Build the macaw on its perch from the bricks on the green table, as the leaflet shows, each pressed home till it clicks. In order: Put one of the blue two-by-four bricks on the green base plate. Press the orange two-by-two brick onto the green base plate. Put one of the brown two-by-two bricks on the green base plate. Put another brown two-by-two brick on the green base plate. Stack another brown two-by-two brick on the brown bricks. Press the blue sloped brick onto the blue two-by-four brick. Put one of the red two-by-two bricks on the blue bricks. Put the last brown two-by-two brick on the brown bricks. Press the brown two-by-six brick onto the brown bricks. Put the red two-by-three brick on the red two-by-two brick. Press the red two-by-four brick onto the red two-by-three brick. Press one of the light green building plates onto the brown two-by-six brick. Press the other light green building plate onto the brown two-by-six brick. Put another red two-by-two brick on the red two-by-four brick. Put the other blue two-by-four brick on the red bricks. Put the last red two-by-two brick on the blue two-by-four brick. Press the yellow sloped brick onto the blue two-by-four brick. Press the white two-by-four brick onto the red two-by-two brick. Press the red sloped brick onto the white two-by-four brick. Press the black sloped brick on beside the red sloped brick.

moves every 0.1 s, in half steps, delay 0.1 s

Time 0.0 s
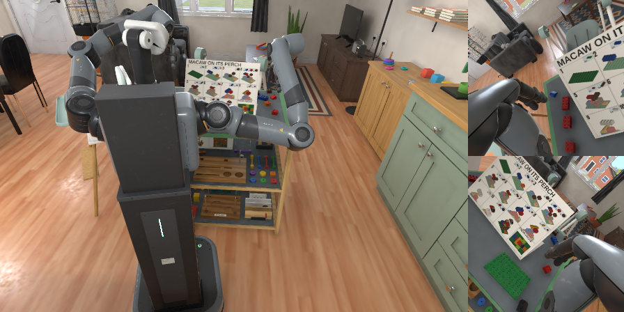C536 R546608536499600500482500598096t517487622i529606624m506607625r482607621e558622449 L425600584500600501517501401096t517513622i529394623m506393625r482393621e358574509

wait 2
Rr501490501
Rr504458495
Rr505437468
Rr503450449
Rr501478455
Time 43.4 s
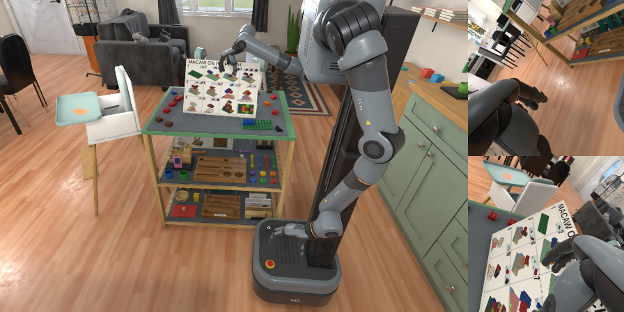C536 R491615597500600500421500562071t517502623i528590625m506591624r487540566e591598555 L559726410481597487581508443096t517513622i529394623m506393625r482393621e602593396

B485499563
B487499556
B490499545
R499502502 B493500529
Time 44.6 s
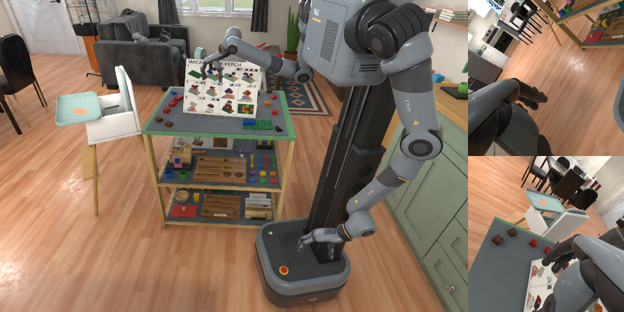C536 R474615570500600500409500542071t517502623i528590625m506591624r487540566e580598553 L584726405484597482593509463096t517513622i529394623m506393625r482393621e628593401

hold
R500502500 L500502500
R500510500e500510500 L500510500e500510500
R500526500e500528500 L500526500e503526499
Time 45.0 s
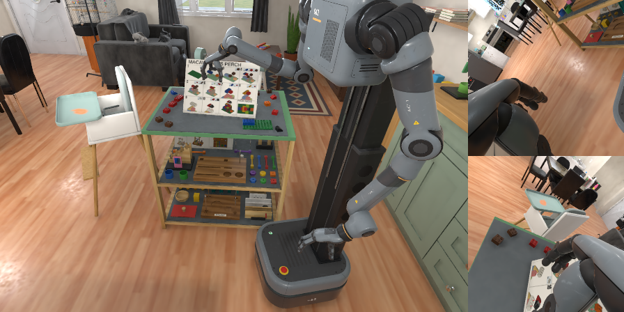C536 R474615570500600500409500542071t517502623i528590625m506591624r487540566e580598553 L584726405484597482593509463096t517513622i529394623m506393625r482393621e628593401

R500542500e500540500 L500542500e498542499
R500552500e503544499 L500552500e489550503
R500552500e504544498 L498552499e488550504
R500548500e501544498 L500548500e493546503
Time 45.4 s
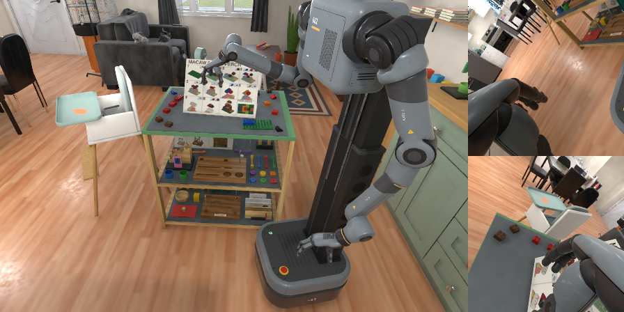C536 R474623570500600500409500542071t517502623i528590625m506591624r487540566e580606553 L584734405484597482593509463096t517513622i529394623m506393625r482393621e626602401

R500542500e500542500 L500542500e500542500
R500538500e500542500 L500538500e506540499
R500528500e496540502 L501530498e518532495
R500514500e496526502 Le518518495
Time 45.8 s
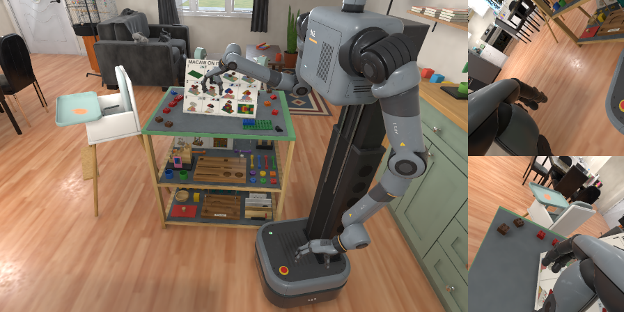C536 R474633570500600500409500542071t517502623i528590625m506591624r487540566e580615553 L584744405484597482593509463096t517513622i529394623m506393625r482393621e626611401

hold
hold
hold
L499502502
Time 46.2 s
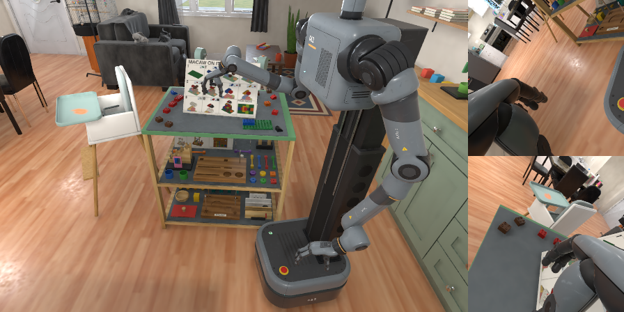C536 R474634570500600500409500542071t517502623i528590625m506591624r487540566e580618553 L584745405484597482593509463096t517513622i529394623m506393625r482393621e628613401

hold
Re508488529
R498500499e516472557
Re517462570
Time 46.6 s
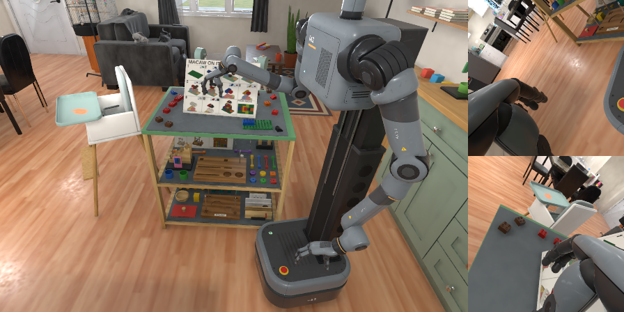C536 R474635570500600500409500542071t517502623i528590625m506591624r487540566e581617555 L584746405484597482593509463096t517513622i529394623m506393625r482393621e628613401

R499498502e516456569
Re514452568
R498498499e510446567
R499500497499500502500e507444564 L500500500
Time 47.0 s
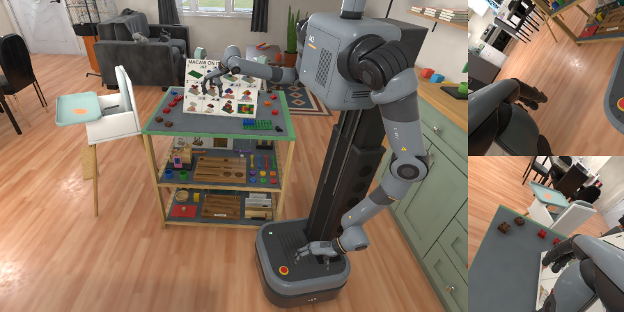C536 R474634571500600500409500542071t517502623i528590625m506591624r487540566e583608570 L584746405484597482593509463096t517513622i529394623m506393625r482393621e628613401

Re505448553
hold
hold
hold
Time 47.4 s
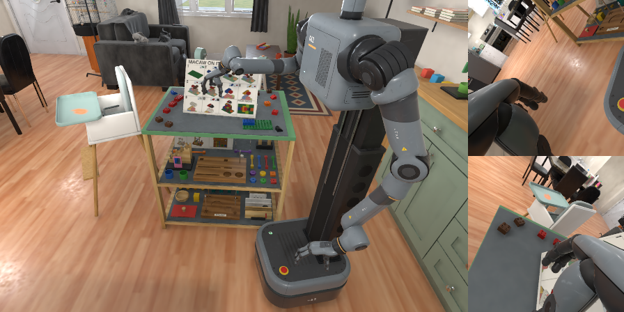C536 R474635570500600500409500542071t517502623i528590625m506591624r487540566e584598580 L584746405484597482593509463096t517513622i529394623m506393625r482393621e628613401

R504492509500498500500t500502500m500499500
R508480521t500506500i500496500m500495500
R516462538500496500500t500506500
R524446555500494500500i500496500m500495500
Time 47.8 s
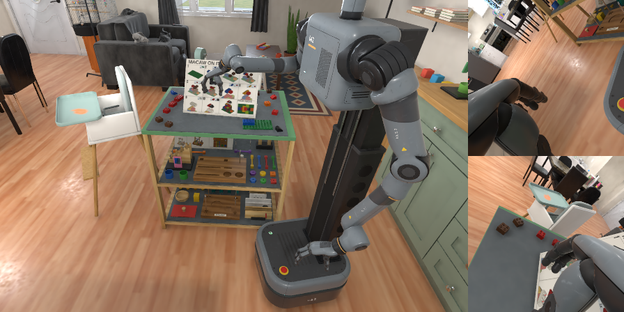C536 R474633572500600500409500541068t517505623i527589625m506589624r487540566e585597581 L584746405484597482593509463096t517513622i529394623m506393625r482393621e628613401

R531432571500492500500t500503500i500499500m500499500
R535424579501490498500t500508500i500497500m500497500r500500499
R539422584501488498500t500501500i500500499m500499500r500501500e536458518
R543426586500488500500t500498500i500499500
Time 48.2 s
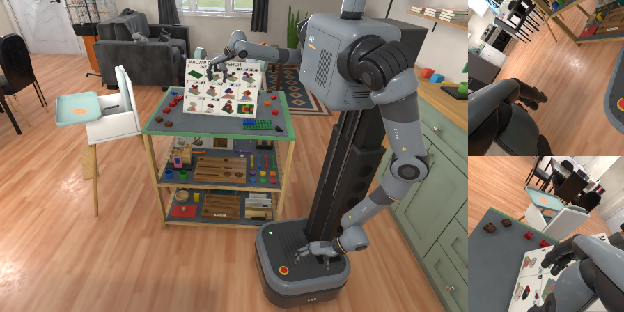C536 R481619586500600500407500536058t517511623i527586625m506585624r487540566e592590585 L584746405484597482593509463096t517513622i529394623m506393625r482393621e628613401

R547434586500486500500r500500501
R555442589501486498500
R565454588501486498500
R574466589500486500500
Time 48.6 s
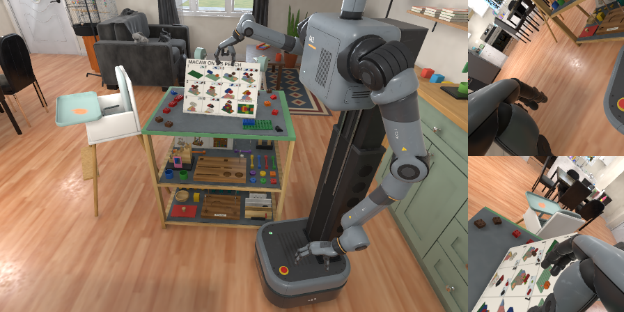C536 R491605605500600500403500526059t517509623i527585625m506584625r487540567e599584586 L584746405484597482593509463096t517513622i529394623m506393625r482393621e628613401

R579478585500484500500
R582484584499484497500
R582484584499484497500
R580482583501484498500
